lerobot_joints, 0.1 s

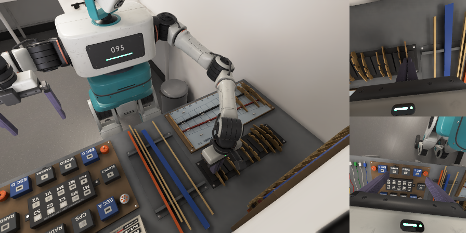R joints 116 79 -77 131 -59 114 -120, 270 -316 1051, 0 0 -100, 0 100 0, 128. L joints 76 20 -70 60 -109 96 39, 594 171 839, 0 0 -100, 4 -100 0, 3. Torso joints 315. Base. Camera 799 -117 1535, -56 30 -77, 47 88 1
{"right_j1.pos": 115.6, "right_j2.pos": 78.5, "right_j3.pos": -76.7, "right_j4.pos": 131.2, "right_j5.pos": -58.8, "right_j6.pos": 114.1, "right_j7.pos": -119.8, "right_grip.pos": 100, "left_j1.pos": 76.0, "left_j2.pos": 20.4, "left_j3.pos": -70.2, "left_j4.pos": 59.8, "left_j5.pos": -109.1, "left_j6.pos": 95.7, "left_j7.pos": 38.5, "left_grip.pos": 3, "t1.pos": 314.6, "forward.pos": 0.0, "left.pos": 0.0, "turn_left.pos": 0.0}

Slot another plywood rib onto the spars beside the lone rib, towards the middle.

{"right_j1.pos": 115.6, "right_j2.pos": 78.4, "right_j3.pos": -76.7, "right_j4.pos": 131.3, "right_j5.pos": -58.7, "right_j6.pos": 114.1, "right_j7.pos": -119.7, "right_grip.pos": 100, "left_j1.pos": 77.4, "left_j2.pos": 23.8, "left_j3.pos": -69.0, "left_j4.pos": 64.9, "left_j5.pos": -107.4, "left_j6.pos": 98.9, "left_j7.pos": 40.0, "left_grip.pos": 0, "t1.pos": 314.6, "forward.pos": 0.1, "left.pos": 0.0, "turn_left.pos": 0.0}
